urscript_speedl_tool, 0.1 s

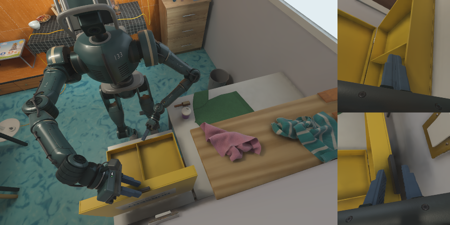R -123 568 36, 71 68 -19, 24 -48 -84, 28. L -177 876 328, -45 25 -86, -9 94 32, 0. Base. Camera 1730, -2 86 50, 100 3 0

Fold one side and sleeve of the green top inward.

speedl(in_tool([0.021, 0.020, -0.079, 0.00, 0.00, 0.00]), a=5) # right
rq_move(183) # right
speedl(in_tool([0.010, -0.034, -0.081, 0.00, 0.00, 0.00]), a=5) # left
rq_move(220) # left
set_base([0.000, 0.000, 0.00])
